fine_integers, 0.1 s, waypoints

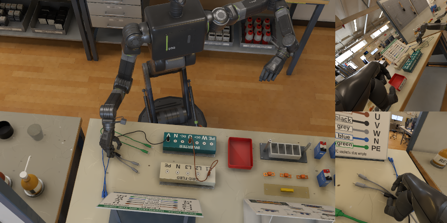R 447 -427 23, 29 31 -91, 73 -69 0, 10, tips 17 29 106, 18 66 107, 6 43 74, -10 40 66, -22 39 59. L 357 351 252, 24 -35 -90, -52 74 -43, 10, tips 17 -29 106, 17 -65 108, 6 -43 74, -10 -40 66, -21 -39 60. Base. Camera 1291 -405 1716, -51 15 -85, 26 97 1
44728,-42694,2334,-26714,-11469,-5908,1026,1729,2911,10623,1792,6556,10730,626,4319,7409,-986,4011,6634,-2155,3897,5948,35659,35063,25162,-8866,28094,-6306,1047,1717,-2884,10639,1745,-6541,10794,628,-4320,7396,-985,-3984,6588,-2149,-3893,5953,0,0,0

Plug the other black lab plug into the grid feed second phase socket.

45064,-42970,243,-26649,-11622,-5913,1044,1725,2905,10623,1761,6606,10755,625,4362,7354,-997,4029,6583,-2112,3947,5918,35666,35133,25137,-8917,28096,-6228,1169,1716,-2890,10638,1790,-6517,10759,625,-4331,7326,-989,-3980,6580,-2110,-3943,5920,-4,-17,8
